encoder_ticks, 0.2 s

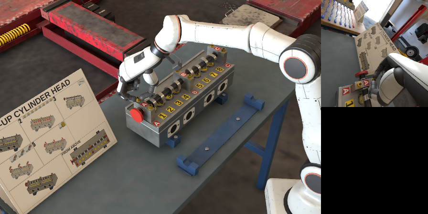R joints 36 18 89 18 60 -80, 632 -278 186, 0 0 -100, 98 20 0, 2, tips 25 48 155, 26 79 158, 9 63 99, -14 59 88, -31 58 79. Torso joints 416. Base. Camera 478 805 1178, 5 -73 -68, -100 -7 0
2459,2254,3060,2258,2733,1133,2,25,48,155,26,79,158,9,63,99,-14,59,88,-31,58,79,416,0,0,2048

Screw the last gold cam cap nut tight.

2458,2253,3061,2257,2732,1134,8,26,43,155,26,84,158,9,63,99,-14,59,88,-31,58,79,416,0,0,2048
